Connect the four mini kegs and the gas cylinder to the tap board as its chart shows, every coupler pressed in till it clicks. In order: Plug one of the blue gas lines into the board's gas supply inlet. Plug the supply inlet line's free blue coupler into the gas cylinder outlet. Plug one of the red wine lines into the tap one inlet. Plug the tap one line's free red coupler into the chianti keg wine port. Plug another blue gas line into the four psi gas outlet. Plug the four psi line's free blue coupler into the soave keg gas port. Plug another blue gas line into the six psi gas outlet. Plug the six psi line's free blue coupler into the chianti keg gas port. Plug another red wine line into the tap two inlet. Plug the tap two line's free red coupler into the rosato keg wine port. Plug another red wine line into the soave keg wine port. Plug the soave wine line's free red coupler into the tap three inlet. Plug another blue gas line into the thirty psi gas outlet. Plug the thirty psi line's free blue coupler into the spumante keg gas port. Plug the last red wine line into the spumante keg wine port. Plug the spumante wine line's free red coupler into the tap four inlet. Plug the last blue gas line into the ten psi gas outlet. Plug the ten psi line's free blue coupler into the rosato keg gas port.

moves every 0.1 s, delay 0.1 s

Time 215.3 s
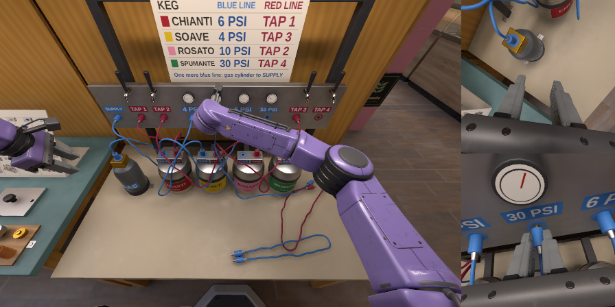C548 R485606387501563577600500499017e558577304 L381604330515594531536524410038e364573232 E501548

R502500507501501500500
R503501510
R504501512502501500500e496507500
R504501513e497505500
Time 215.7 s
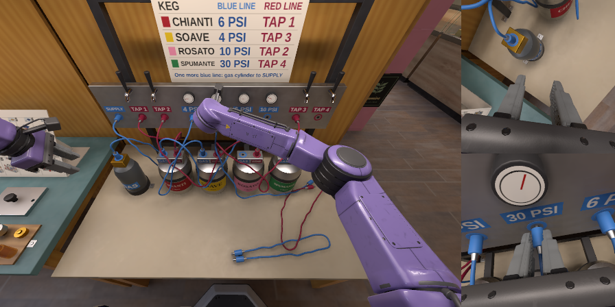C548 R486606388501564577600500499017e558578305 L381604331515594531536524410038e364573233 E501548

R505502515503501500500
hold
hold
R503501506501500500500
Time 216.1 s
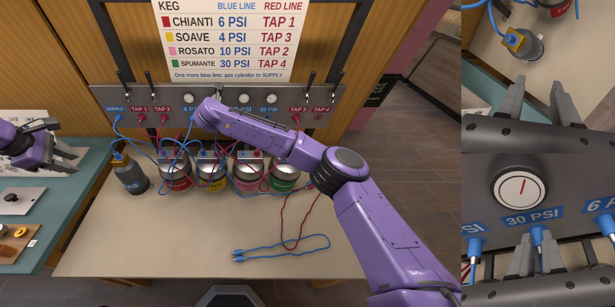C548 R486606390501563578600500499016e557578305 L381604331515594531536524410038e364573234 E501548

R501500502500500500500
R500500501
hold
hold
